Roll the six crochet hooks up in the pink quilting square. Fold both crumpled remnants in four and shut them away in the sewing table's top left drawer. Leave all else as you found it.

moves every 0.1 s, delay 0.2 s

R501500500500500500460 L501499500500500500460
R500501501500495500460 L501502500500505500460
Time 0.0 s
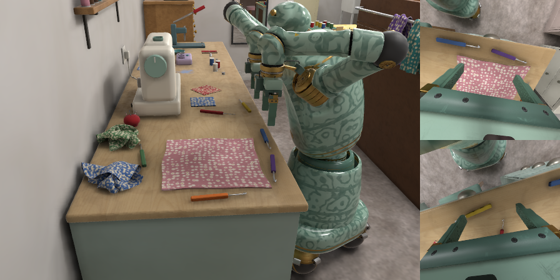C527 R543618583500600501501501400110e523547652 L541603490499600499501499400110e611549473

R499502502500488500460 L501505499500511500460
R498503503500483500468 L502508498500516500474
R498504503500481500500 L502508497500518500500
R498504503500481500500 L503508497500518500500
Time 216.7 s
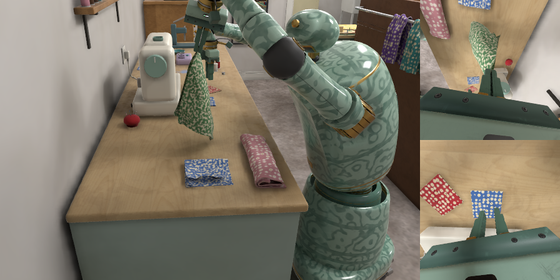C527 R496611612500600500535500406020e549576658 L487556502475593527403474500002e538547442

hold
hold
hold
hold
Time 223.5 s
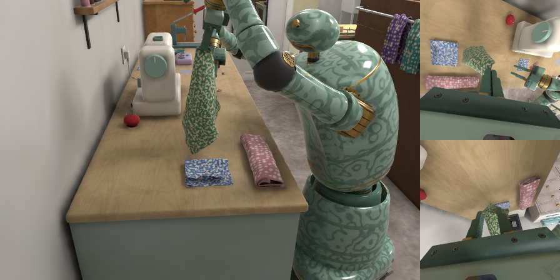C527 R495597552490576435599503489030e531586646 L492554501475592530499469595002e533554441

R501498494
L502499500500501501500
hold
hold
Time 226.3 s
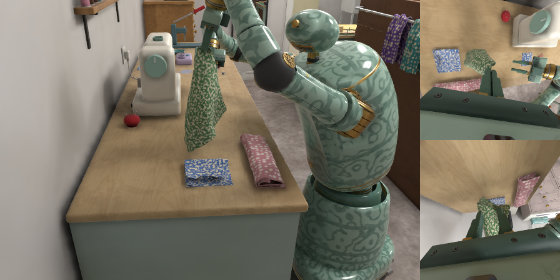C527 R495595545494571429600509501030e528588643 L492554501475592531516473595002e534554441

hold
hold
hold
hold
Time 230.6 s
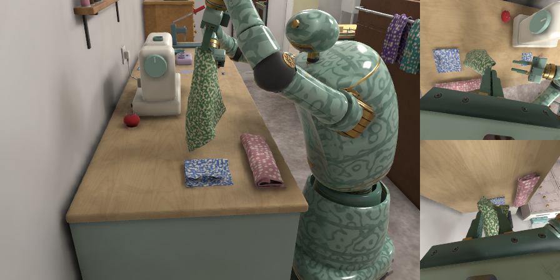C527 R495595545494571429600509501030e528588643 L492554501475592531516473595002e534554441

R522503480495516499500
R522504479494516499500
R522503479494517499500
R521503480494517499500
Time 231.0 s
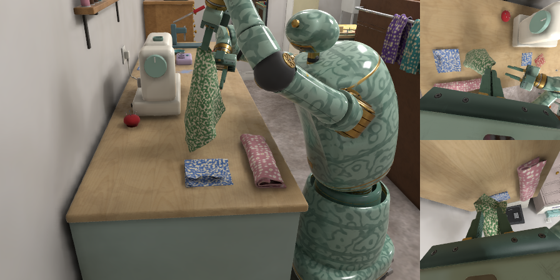C527 R502597539482567428598507482030e529587644 L492554501475592531516473595002e534554441

R520504480495516499500
R515506481495515499500e487482479
R509508481496512499500
R503509483498507499500
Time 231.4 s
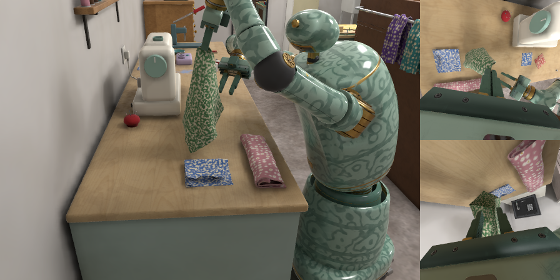C527 R511599529464561429590503456030e525581639 L492554501475592531516473595002e534554441

R498510485
R494511486
R492512487
R492511487
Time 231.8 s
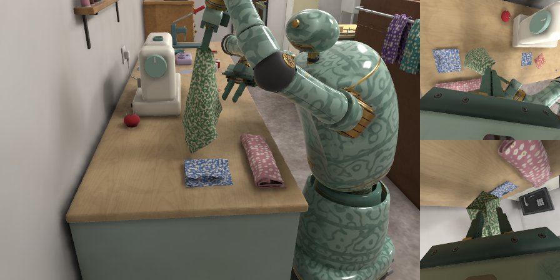C527 R513602523456559432584500446030e520578630 L492554501475592531516473595002e534554441

R492511487
R492510487
R493510488
R496506492
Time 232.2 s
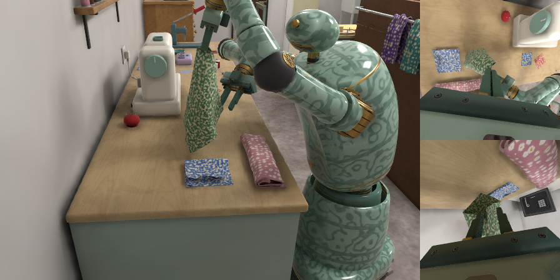C527 R510608516456559432584500446030e516582624 L492554501475592531516473595002e534554441

hold
hold
hold
hold
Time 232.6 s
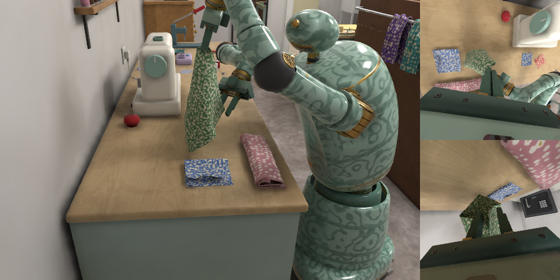C527 R507611513456559432584500446030e514585621 L492554501475592531516473595002e534554441

R501500501500500500470
R502500501
R502500501
hold
hold
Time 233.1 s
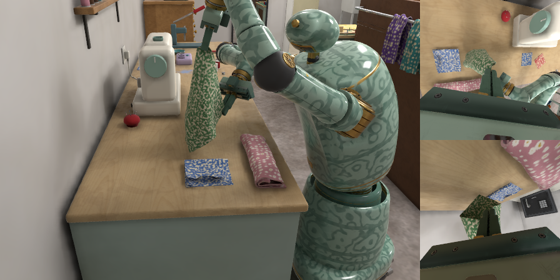C527 R508611513456559432584500446002e514585621 L492554501475592531516473595002e534554441

hold
hold
hold
hold
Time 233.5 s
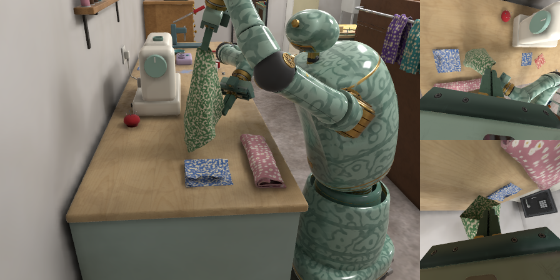C527 R508611513456559432584500446002e514585621 L492554501475592531516473595002e534554441

hold
R501499501 L501499500500499499500
R502494506503497501500 L503501498501493498500
R502489511507494501500 L505503495503486496500
R503486513509493501500 L506504493503483495500
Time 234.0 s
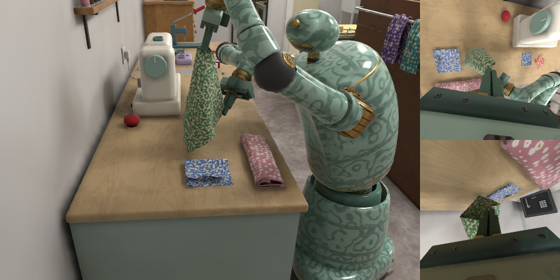C527 R508611513456559432584500446002e514585621 L492554501475592531516473595002e534554441

R503486513510493501500 L506504493503482495500
R502486514509493501500 L505504494503482495500
R502485515509493501500 L506504493503481495500
R503486514509493501500 L506504494503482494500
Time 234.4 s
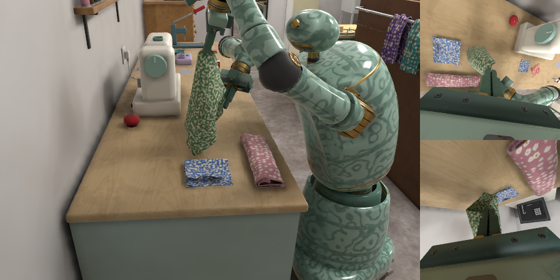C527 R509606518461566435589507454002e517578625 L494556499475592529492469595002e536553437

R503486514510493502500 L506504493503482495500
R503486514509492502500 L506505494504482495500
R503485514509492501500 L506505494504481495500
R502486514509493501500 L505504494503482495500
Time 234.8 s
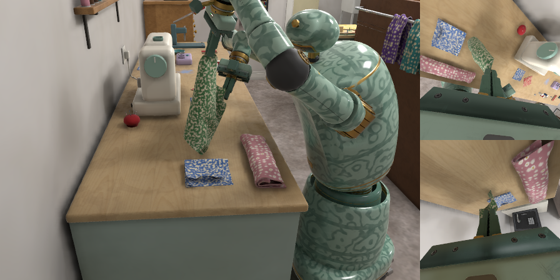C527 R509601524466573441592514465002e521572629 L496558496474593526466466587002e540551434

R502486513510493501500 L505504494503482495500
R501485513510493501500 L506505494502482495500
R501484512510493501500 L507506494502481496500
R500483512510495501500 L507507494502481497500
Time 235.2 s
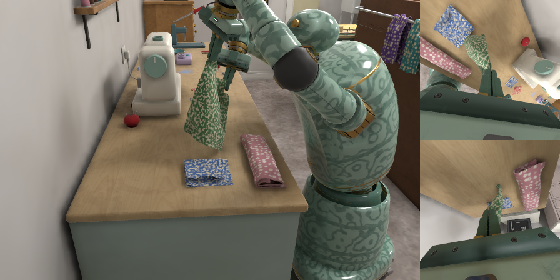C527 R510595530471580447595520477002e524567630 L498560494474594524441465573002e543550430

R500482512511497501500 L507507495502481497500e505500494
R499481512511498500500 L506507495502481497500e504500496
R499480512512499500500 L506507495502481497500e504500496
R498480511512499500500 L507506495502482497500e503501496
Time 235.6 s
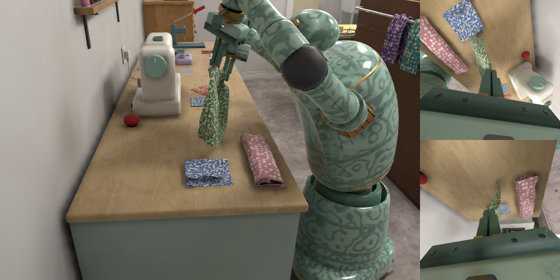C527 R510588535473586457596524488002e526561629 L500563491473594520422467553002e547549428

R498478510512499501500 L507507495502482496500e503500497
R498479510512499500500 L507507495502481496500e503500497
R498479510511499500500e506482486 L506507495502481497500e502500497
R498479510511498500500e504485485 L507507495501481497500e504499497
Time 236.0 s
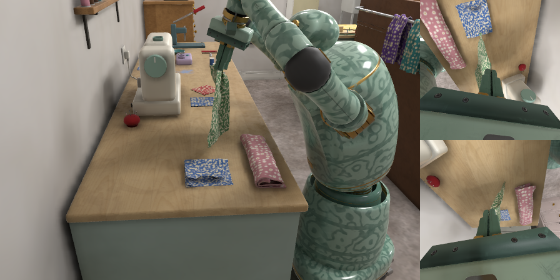C527 R509581540474592470597525493002e529552625 L502566490473595516411469533002e548549426

R499480509511498501500e505485485 L507507496501482497500
R499487506508499501500 L505504497501489498500
hold
hold
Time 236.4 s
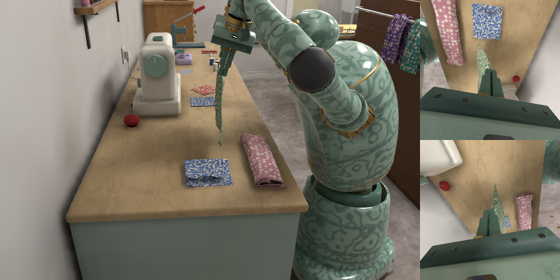C527 R508571544475596487597526500002e531545619 L505570487474596510404474503002e550548424

hold
hold
hold
hold
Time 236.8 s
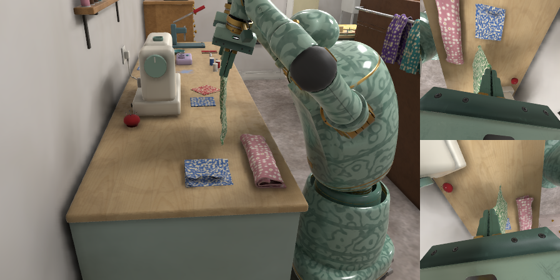C527 R507570545474596490596526501002e532543618 L506570487474596510403474500002e550548424

hold
hold
hold
hold
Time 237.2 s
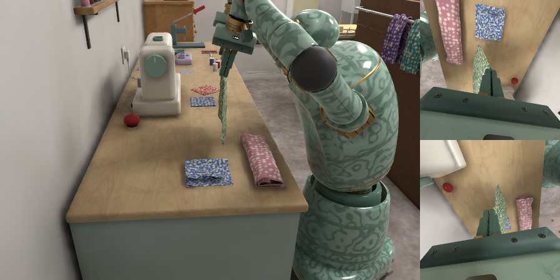C527 R507570545474596489596526500002e532544618 L506570487474596510403474500002e550548424

hold
hold
hold
hold
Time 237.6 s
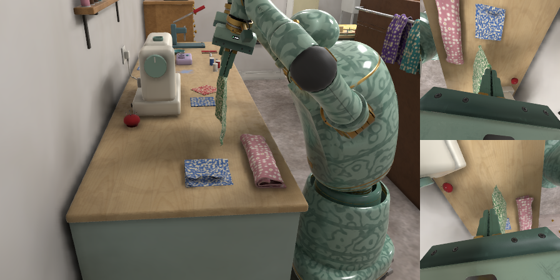C527 R507570545474596489596526500002e532544618 L506570487474596510403474500002e550548424

hold
hold
hold
hold
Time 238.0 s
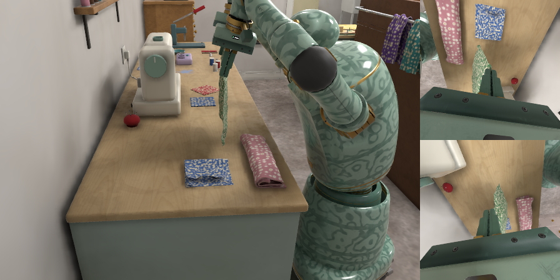C527 R507570545474596489596526500002e532544618 L506570487474596510403474500002e550548424

hold
hold
R501511500 L501511500
R500523500 L501523500
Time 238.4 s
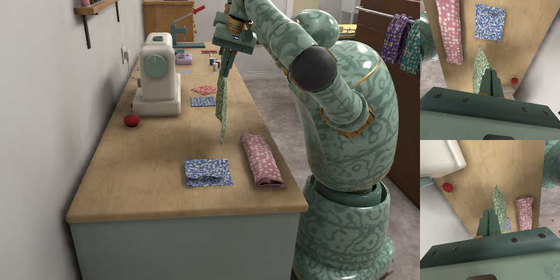C527 R507570545474596489596526500002e532544618 L506570487474596510403474500002e550548424

R494528500 L494528500
R487525501 L487525500
R481523501501500500500 L481523500499499500500
R478522500 L478521500
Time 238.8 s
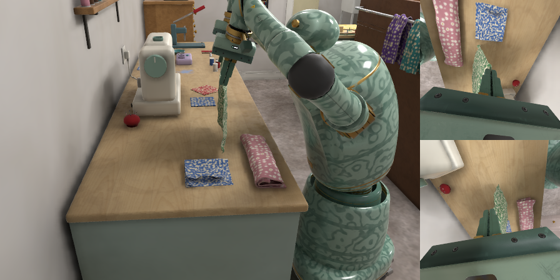C527 R506578544474596490596526500002e529548619 L505577487474596510403474500002e549552422

R476522500502501500500 L476521500
R474522501 L474521500499500501500
R472522500501500501500 L473522500
R471521500501500502500 L472521501499500501500
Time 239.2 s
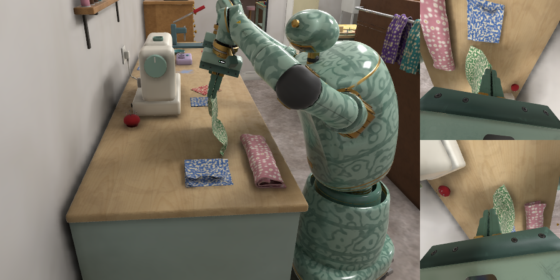C527 R497587545474596491597526500002e524555619 L496587487475596509403475499002e543558423

R471521500502500502500 L471521501
R472521500 L471521500499500502500
R472521500501501501500 L472521500
R472520501501501502500 L472520500500499502500
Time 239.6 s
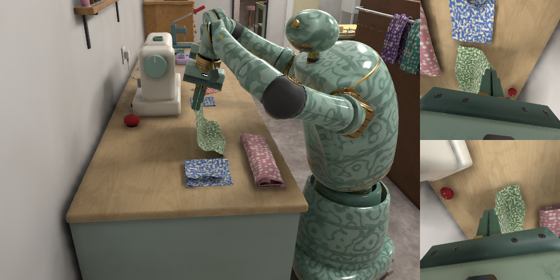C527 R487596545474596493596526500002e519562616 L485595487474596508403474500002e536565426

R473519501 L473518500
R473518500501500502500 L473518500500500502500
R473517500 L474517501
R476516500501500502500 L476516500500500502500
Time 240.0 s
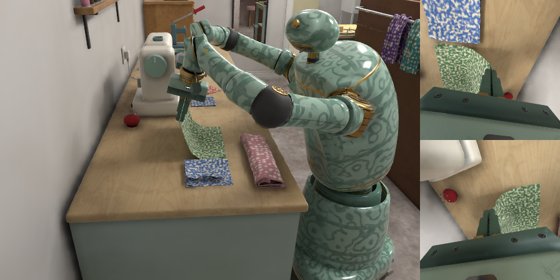C527 R473606545472596495596528500002e515570614 L472605487473596507404473500002e531572430

R485510500 L485509500
L494503500
hold
hold
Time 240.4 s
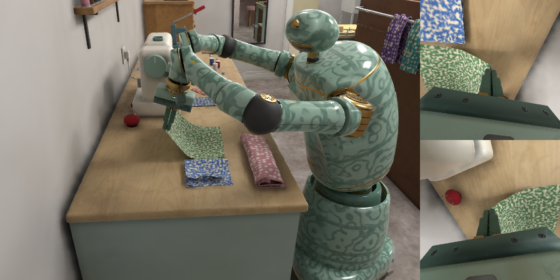C527 R464613544471596496596529500002e512576610 L462612487472596506404471500002e527578433

hold
hold
hold
R513499500500500502500 L514498500500500502500
R525500499499500503500 L526499499500500503500
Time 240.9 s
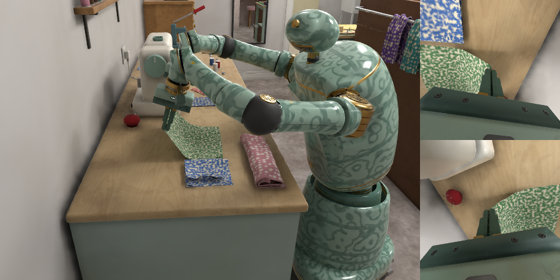C527 R464612544471595496596530500002e512576610 L462612487471595507404471500002e527578434

R531500499499499504500 L533500499500499504500
R530503500499499504500 L533503499500500503500
R528508500500500504500 L531506499500500503500
R527511500500500504500e503503510 L529508499500500504500
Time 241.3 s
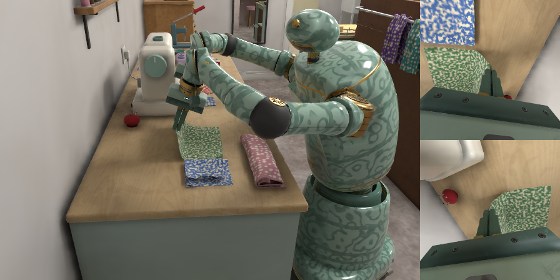C527 R473613544466594495594534501002e514575615 L472612487466594506406466500002e531577428

R526512500500500505500e502505508 L528511500500500505500
R524513500500500505500 L526514500500500505500
R522515500501500504500 L524516500500500504500
R519515500501500504500 L521516500500500504500
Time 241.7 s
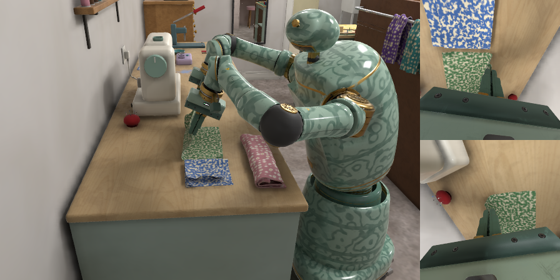C527 R484617544459591494591541500002e515576619 L483616487460591506408460500002e536578420

R518517500501500504500 L519516500500500504500
R517517500501500503500 L518517500500499504500
R515517500501501503500 L516518500499499503500
R513516500501501503500 L515517500499499503500
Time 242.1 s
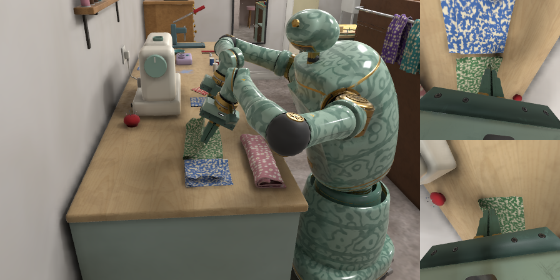C527 R492624544454589495589546501002e515577620 L492623487454589506411454500002e539582416

R511515500501500503500 L512516500499500502500
R509513500501500502500 L510514500499500502500
R508513500501500502500 L508513500499500502500
R507512500501501502500 L507512500499499502500
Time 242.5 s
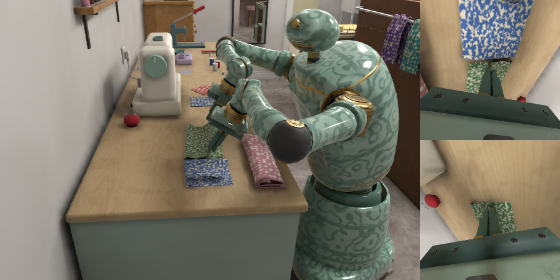C527 R497631544450587497587550501002e514578619 L497631487451587504413451500002e540585414

R504508500 L505508500
L502502500500500501500
hold
R501499500 L501499500
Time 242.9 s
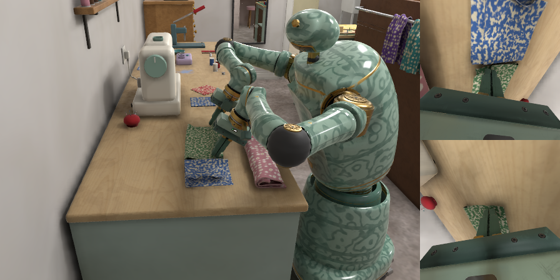C527 R499635544449586498586551500002e513580617 L499635487449586503414449499002e540588414

hold
R501499500500500501518 L501500500500500500518
R501498500 L501499500
L501498500
R501498500 L501497500
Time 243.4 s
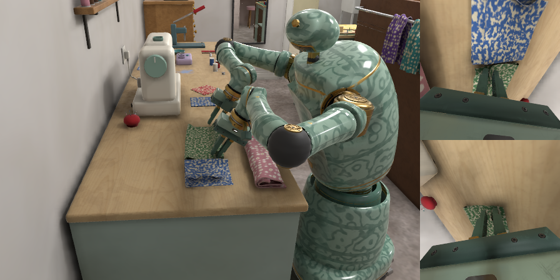C527 R499635544448586498586552500020e513580617 L499635487449586503414449500020e540588414

R501498500
R501498500
hold
hold
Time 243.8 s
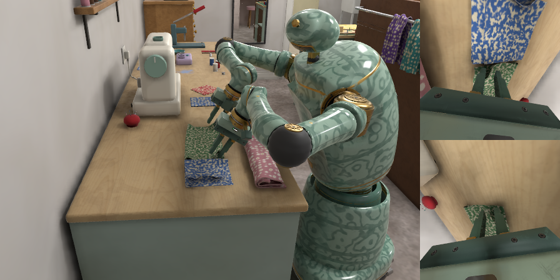C527 R499635544448585498585552500020e513579617 L500634487449586503414449500020e540587414

R506497500 L506497500
R511495500 L511495500
R514494500 L514493500
R514493500500500499500 L514493500
R515490500500500498500 L515491500500500498500
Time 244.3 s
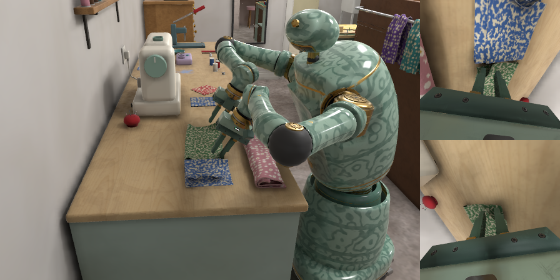C527 R501634544448585498586552500020e513578616 L502634487449586503414449500020e541586414

R516486500500500496500 L516486500499500496500
R514479500500500494500 L514480500499500494500
R511473500500500491500 L510474500499500491500
R507469500500500489500e507487507 L506470499500499489500
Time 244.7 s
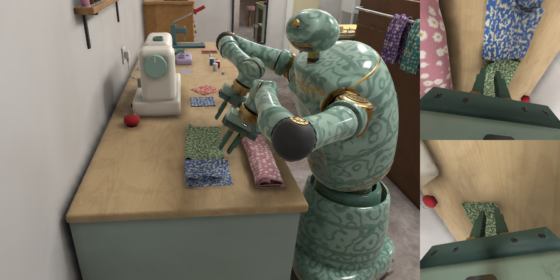C527 R506631544450586498586550500020e515572615 L507631487450587504413450500020e542582413

R505469500500500488500e507487508 L504469500500499489500
R503480500 L503480500500500493500
R501492499500500497500
L501498500500500499500
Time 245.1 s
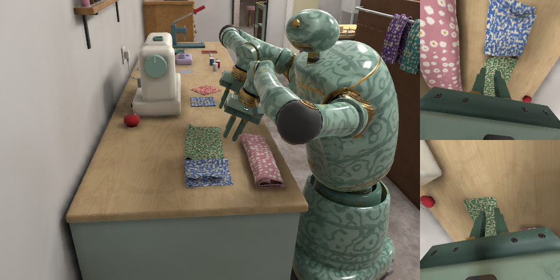C527 R510618545464593498593536500020e518566617 L511618487463593503407463499020e544573414

hold
hold
L500500500
hold
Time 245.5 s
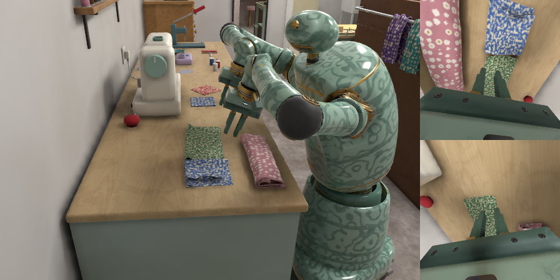C527 R510616544466594498594534500020e518564617 L511616487466594503406466500020e544571415

R501499505 L498500505499504499524
R501497514 L495499514497511498500
R501495521500501499500 L493499522495516497500
R501495522 L492499524495517497500
R502495522500502498500 L491500523495517497500
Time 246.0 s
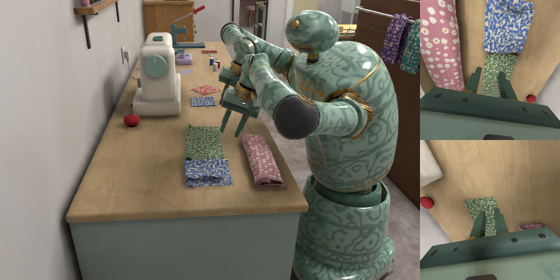C527 R511616547466594498594534500020e519565620 L510616489468595504406467507044e541571417

R502495522 L491500523495517496500
R502495522500501499500 L491499524495518496500
R501495522500501499500 L491499523496518497500
R501495522500502498500 L492499522496517497500
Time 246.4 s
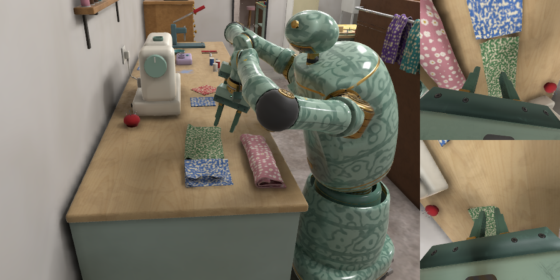C527 R511614556468595499595532498020e524565630 L506616499474597504409474532044e533571427

R501495521 L492500522495517497500
R502495521500501499500 L492499523495517497500
R501495522500501499500 L491500523495517497500
R501495522500502498500 L491501522496517497500
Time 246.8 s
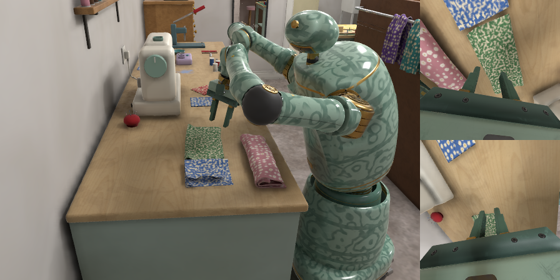C527 R511612565470595499595530496020e530567638 L502616508480598503419482556044e527573437

R501495522 L491502522496517497500
R502495521500502499500 L492503521496517497500
R502495521500501499500 L493505522497518496500
R501496522500501498500 L493506521498518496500
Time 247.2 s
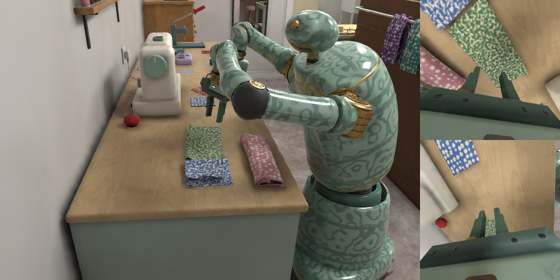C527 R511610574472596499596528494020e536569646 L498617518486599500435491575044e522574449

R500496522 L493506521498517497500
R501496522500502499500 L493507521498518497500
R501496522500503500500 L493507521498518496500
R500497522500503500500 L493508521498518496500
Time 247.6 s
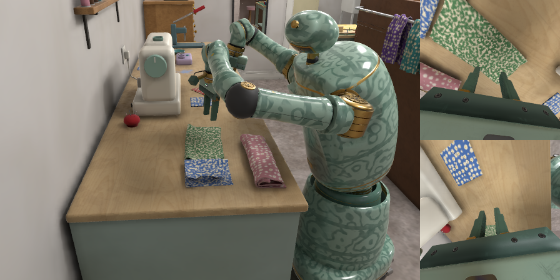C527 R511609583474596499596526493020e543572653 L495619527492600499456497590044e518578459

R500497522500503500500 L493507521498517497500
R500497522499503499500 L494509520498517497500
R500498522499503500500 L494511518498516497500
R500498522500503500500 L495516514498511498500
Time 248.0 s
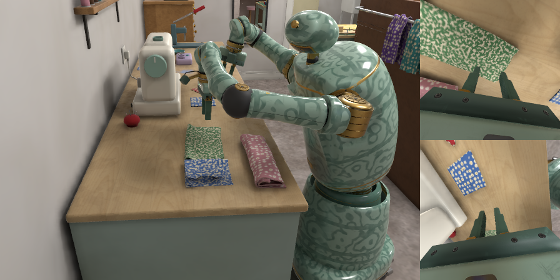C527 R511607592474596499596526489020e550576658 L492623535498600497480503598044e517583471

R500498522500503500500 L498521510499505500500
R500498517500503500500 L500519505
L501510502
L500502500
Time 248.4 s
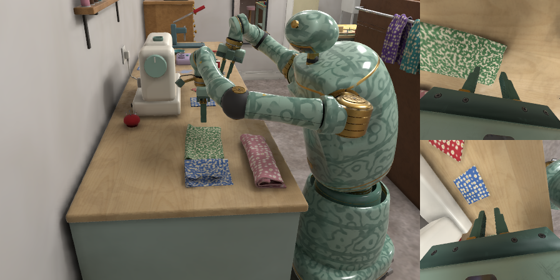C527 R511607602474597499595525485020e557580662 L490630541501600494497506600044e517589480

hold
hold
hold
L501505500
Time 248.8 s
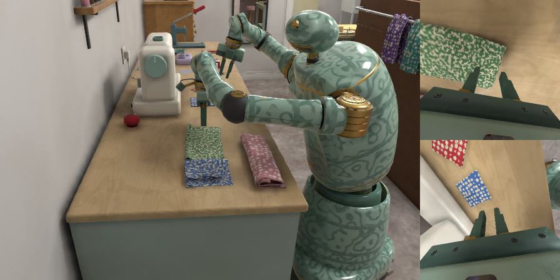C527 R511606604474597500595526483020e558580663 L490632542500600494497506600044e516591480

L501511501
L501514502e501515501
L501513502
L501508501
R501500500
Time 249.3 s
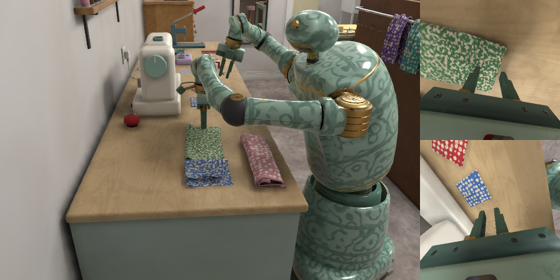C527 R511606604474597500595526483020e558580663 L490636542500600494497506600044e516594480

hold
hold
L501500499500500500494
hold
L500500498500500500494
